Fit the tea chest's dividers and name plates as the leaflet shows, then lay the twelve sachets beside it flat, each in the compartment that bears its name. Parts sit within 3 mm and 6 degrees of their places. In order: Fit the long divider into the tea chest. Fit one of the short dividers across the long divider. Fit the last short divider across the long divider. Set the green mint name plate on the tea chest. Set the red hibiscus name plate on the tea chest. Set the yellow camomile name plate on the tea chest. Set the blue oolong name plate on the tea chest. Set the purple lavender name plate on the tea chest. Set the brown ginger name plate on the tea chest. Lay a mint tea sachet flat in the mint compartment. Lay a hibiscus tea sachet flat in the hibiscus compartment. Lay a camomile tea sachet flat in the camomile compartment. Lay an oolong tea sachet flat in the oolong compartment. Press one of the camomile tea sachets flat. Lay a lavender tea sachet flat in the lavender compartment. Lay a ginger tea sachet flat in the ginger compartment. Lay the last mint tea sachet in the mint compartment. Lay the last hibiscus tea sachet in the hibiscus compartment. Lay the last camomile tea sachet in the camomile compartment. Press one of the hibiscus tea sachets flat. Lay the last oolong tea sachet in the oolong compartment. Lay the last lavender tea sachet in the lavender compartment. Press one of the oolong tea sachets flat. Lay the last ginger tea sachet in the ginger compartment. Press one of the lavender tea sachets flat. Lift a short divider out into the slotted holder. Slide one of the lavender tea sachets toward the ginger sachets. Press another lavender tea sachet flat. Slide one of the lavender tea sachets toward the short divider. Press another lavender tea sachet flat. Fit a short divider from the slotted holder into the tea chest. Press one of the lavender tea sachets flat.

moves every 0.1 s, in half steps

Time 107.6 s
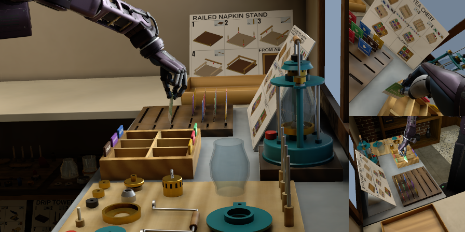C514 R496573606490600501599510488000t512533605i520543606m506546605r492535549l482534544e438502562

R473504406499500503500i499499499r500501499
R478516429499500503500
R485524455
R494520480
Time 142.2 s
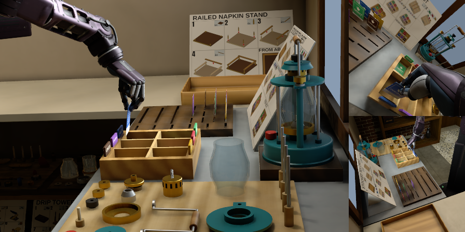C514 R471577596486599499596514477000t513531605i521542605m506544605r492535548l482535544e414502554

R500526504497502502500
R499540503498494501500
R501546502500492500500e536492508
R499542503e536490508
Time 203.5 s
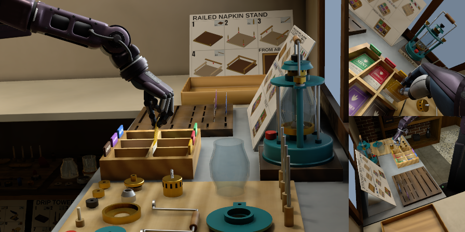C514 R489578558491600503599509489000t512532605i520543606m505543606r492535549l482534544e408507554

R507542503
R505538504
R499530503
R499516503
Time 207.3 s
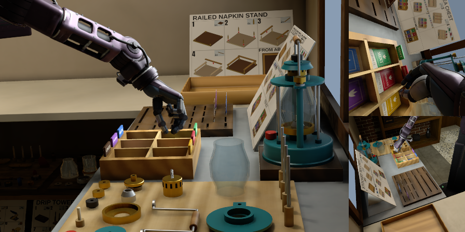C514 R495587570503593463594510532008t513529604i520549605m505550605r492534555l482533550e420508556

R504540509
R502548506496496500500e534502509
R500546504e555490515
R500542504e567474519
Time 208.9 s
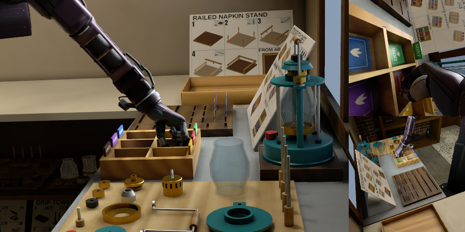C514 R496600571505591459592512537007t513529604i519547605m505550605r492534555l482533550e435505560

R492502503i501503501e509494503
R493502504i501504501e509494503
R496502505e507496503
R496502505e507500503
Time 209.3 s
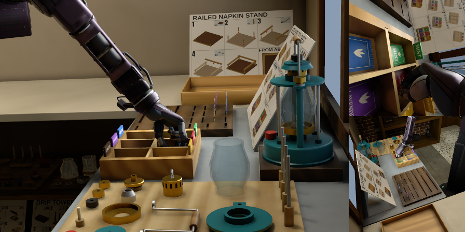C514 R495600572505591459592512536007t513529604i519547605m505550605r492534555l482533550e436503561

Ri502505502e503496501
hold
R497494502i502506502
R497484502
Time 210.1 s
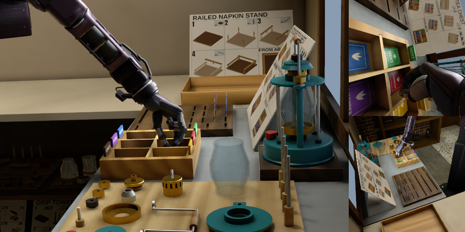C514 R494593572504591459592512537009t513529604i520552606m505550605r492534555l482533550e432500559

R498472501e484488494
R501486502
hold
hold
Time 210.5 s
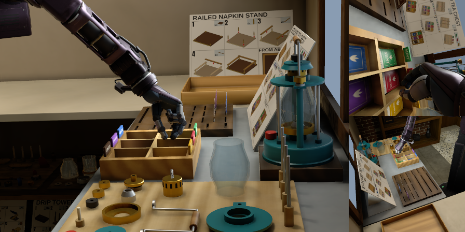C514 R494590572504591459592512536008t513529604i520550605m505550605r492534555l482533550e430498558

hold
Rt500497500i500503500m500503500
hold
hold
hold
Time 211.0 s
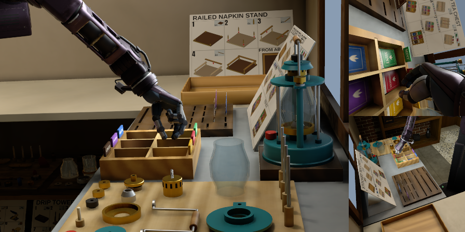C514 R494590572504591459592512537015t512526604i520553605m505553605r492534555l482533550e430498558

Rt500497500i500502500m500502500
hold
R502490506t500498500
R505478516502502499500
R515468538504506500500
R529466567509510499500
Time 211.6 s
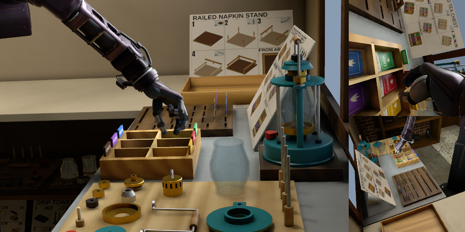C514 R495587574505591460593511536018t512524604i520554605m505554605r492534555l482533550e430498558

R540472591512512500500
R548480604512514500500
R550486611512516500500
R552490614513518499500
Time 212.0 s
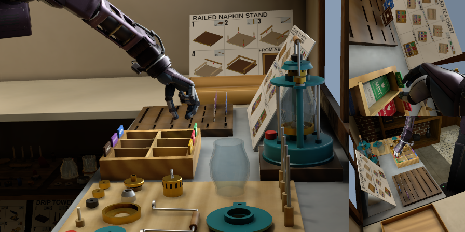C514 R503582593501594467596508528018t512524604i520554605m505554605r492534555l482533550e440500563

R549492613514518500500
R550492611514516500500
R548492612513516499500
R550494611513516499500
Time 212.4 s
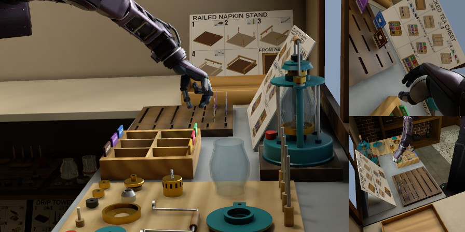C514 R513581614498597476598506517018t512524604i520554605m505554605r492534555l482533550e455503573

R547494610513516499500
R548492612515516497500e565508579
R547492610515516497500
R549492609513516499500
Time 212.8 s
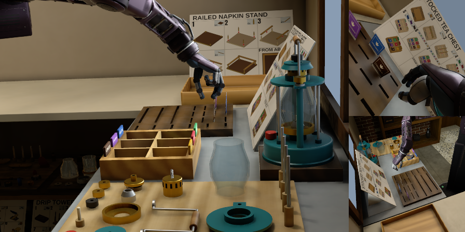C514 R521580633497599484600505508018t512524604i520554605m505554605r492534555l482533550e467505588

R546494608514516500500
R545496607514516500500
R543498601513516499500
R541502597512516497500
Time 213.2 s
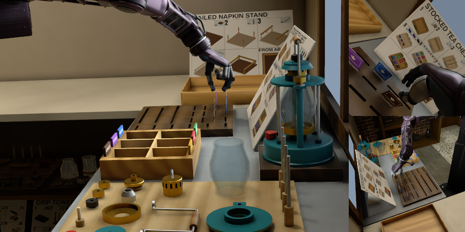C514 R531580656495600495600505497018t512524604i520554605m505554605r492534555l482533550e476508605

R534508583511512498500
R525516560507508500500
R514516536504504500500
hold
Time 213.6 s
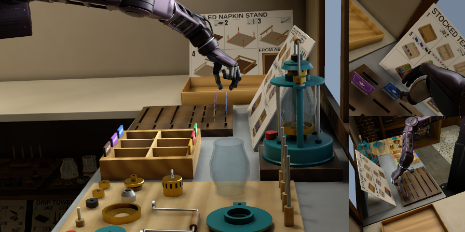C514 R537582668495600500599505491018t512524604i520554605m505555605r492534555l482533550e478512619

hold
hold
hold
hold
R497498499
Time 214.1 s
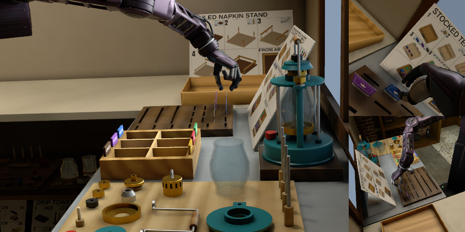C514 R537583669495600501599505491018t512524604i520554605m505555605r492534555l482533550e478512619

R496498498
hold
hold
hold
R497510502e500500504
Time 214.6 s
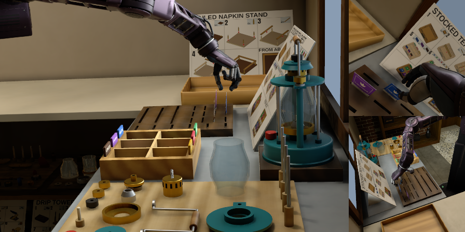C514 R537583668495600501599505491018t512524604i520554605m505555605r492534555l482533550e478512619

R497524502t500505500i500495500m500496500e499506510
R497532502499500498500
R497530499t500505500i500494500m500496500
R497518502501498497500t500505500i500494500m500495500
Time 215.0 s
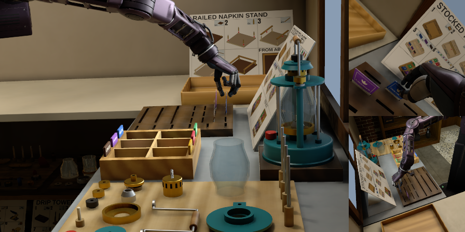C514 R537588669496600500599504491009t512528605i520550606m505551605r492534555l482533550e478514621

R497508499t500504500i500494500
Rt500505500i500494500m500495500
Rt500505500m500495500
Rt500500499i499499499m500495500
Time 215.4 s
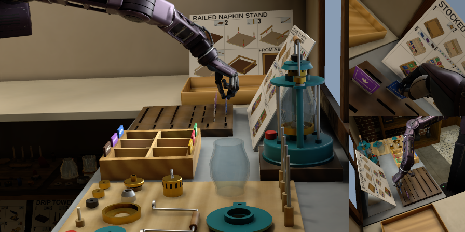C514 R536589669496600501600504491001t513532605i521545606m505546605r492534555l482533550e478515621

R498496501t500504498i499496498m500499499
R498482501t501510496i498494498m500499498r500500498l500500498
R498464501i500497499l501500498
R498442501t501512497m500498499r500500498
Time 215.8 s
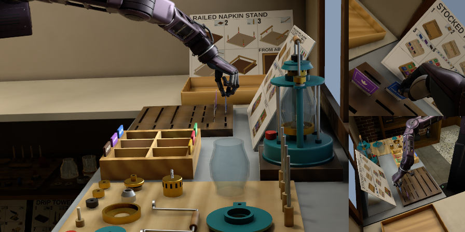C514 R537587669496600501600504491000t512531605i520542606m505544604r492534554l482533549e478514620

R494426499t501510497r500500498l501501498
R491406494i499497499r500500498l500500498
R480400484e498446456
R456428457499500503500m499496498r500500498l500500498
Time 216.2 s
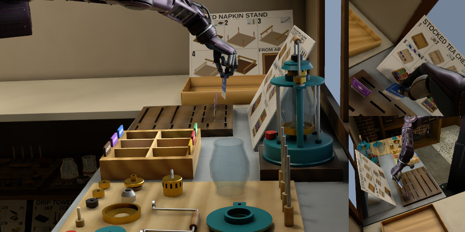C514 R536573668497600501600503491000t512532605i520542606m506545605r492534552l482533547e478506614

R431466430499502503500
R417496411500502504500
R413506406t502509497r500501498l500501499
R412510407500502504500
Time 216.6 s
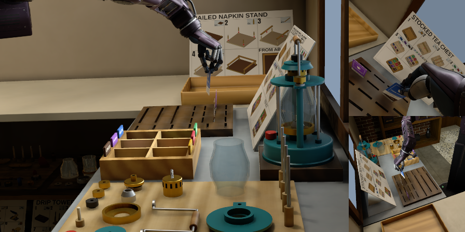C514 R522567652495600501599505490000t512532605i520542606m505545605r492534550l482533545e472503595

R413512409
R414510410499502506500
R413510409
R413510409
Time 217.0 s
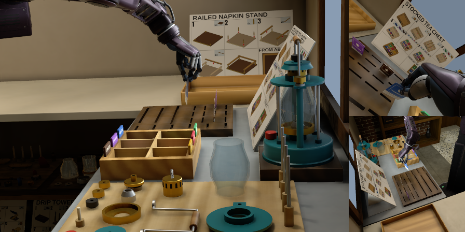C514 R506569635493600501599507489000t512532605i520542606m505545605r492535549l482534544e459502578

R413510409499500503500
R414510410500502504500
R414510410
R417510411500502504500
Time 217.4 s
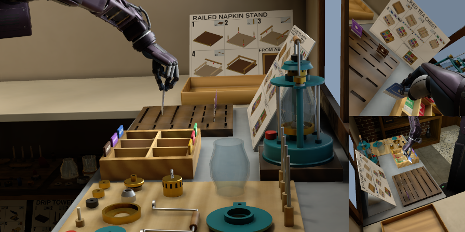C514 R490570618491600502599509488000t512532605i520542606m505545605r492535549l482534544e441499563

R415510409e377486446
R418510413500502504500e375486457
R422514419t503509497i499498499m500495497r500501499e383486470
R442522440e424482485
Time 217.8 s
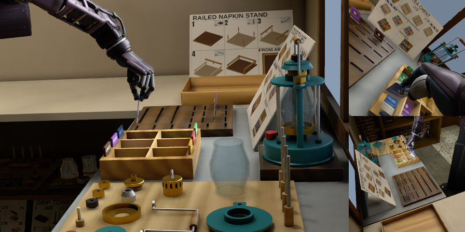C514 R476572603490599502599510488000t512532605i520542606m505545605r492535549l482534544e419495555

R466530465e463494495
R487524487498500501500e493502500
Re499500498
R501502502
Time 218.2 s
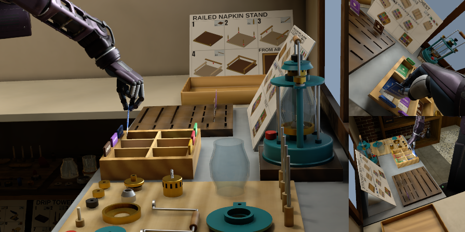C514 R470577596489599502599511488000t512532605i520542605m506544604r492536548l482534544e414495554

hold
hold
hold
hold
R503500505
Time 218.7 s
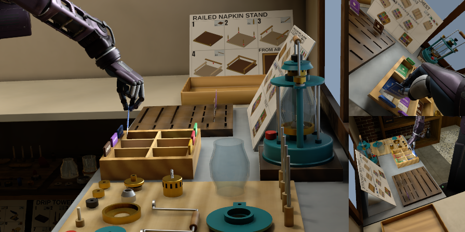C514 R470577596489599502599511487000t512532605i520542605m506544604r492536548l482534544e414495554

hold
hold
hold
hold
R502500503499508503500
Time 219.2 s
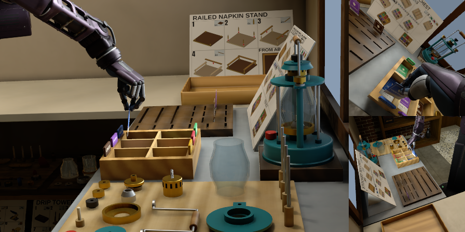C514 R470577596489599502599511487000t512532605i520542605m506544604r492536548l482534544e415495554

R502500503500518504500
R502498503500524504500
R500500504500522504500
R502510503
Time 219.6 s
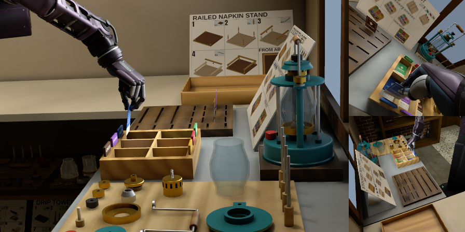C514 R471577596487599504596514475000t512532605i520542605m506544604r492536548l482534544e417496554

R502524503501502502500
R504536502500496500500
R504542502500494500500
R504540502500494500500
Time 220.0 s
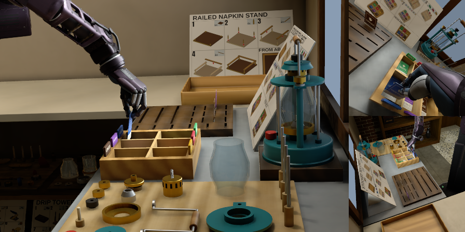C514 R471583596486599504596515476000t512532605i520542605m506544604r492536548l482534544e421497555

R501532502
R499518503
hold
hold
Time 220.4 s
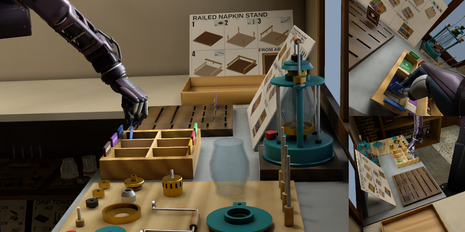C514 R471587596486599504596515477000t512532605i520542605m506544604r492536548l482534544e424498556

hold
R498500501
R498502501499500498500
hold
Rt502508498i500499500m499497499
